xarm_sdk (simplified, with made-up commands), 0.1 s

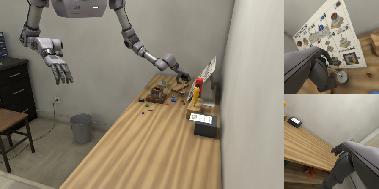R 323 -291 287, 35 -8 -93, 93 13 34, 96, tips 15 -12 123, 26 105 124, 5 106 125, -16 106 122, -40 102 103. L 433 547 102, 5 8 -100, -51 -86 -9, 11, tips 15 -28 108, 23 -65 109, 5 -43 74, -11 -40 66, -27 -38 60. Base. Camera 1273 -666 658, -66 63 -41, 68 73 3
right.set_servo_cartesian([322.7, -291.2, 287.0, 160.2, 6.7, 95.6])
right.set_gripper_position(850)
right.move_thumb(15.0, -12.0, 123.1)
right.move_index(25.9, 105.4, 124.4)
right.move_middle(5.0, 106.3, 125.3)
right.move_ring(-16.1, 106.2, 121.7)
right.move_little(-39.7, 102.0, 103.2)
left.set_servo_cartesian([432.7, 547.2, 102.4, -174.7, -0.3, -30.7])
left.set_gripper_position(100)
left.move_thumb(15.4, -27.9, 108.4)
left.move_index(22.5, -64.8, 109.3)
left.move_middle(5.0, -43.4, 74.4)
left.move_ring(-11.3, -40.1, 66.1)
left.move_little(-27.1, -37.8, 60.0)
base.move(0.0, 0.0, 0.0)

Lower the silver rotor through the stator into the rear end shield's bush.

right.set_servo_cartesian([322.5, -291.2, 286.9, 160.2, 6.7, 95.6])
left.set_servo_cartesian([433.0, 547.9, 93.3, -174.7, -0.2, -30.8])
left.set_gripper_position(101)
left.move_thumb(15.4, -27.8, 108.5)
left.move_index(22.4, -65.0, 109.3)
left.move_middle(5.0, -43.5, 75.0)
left.move_ring(-11.3, -39.4, 66.2)
left.move_little(-27.1, -37.9, 60.2)
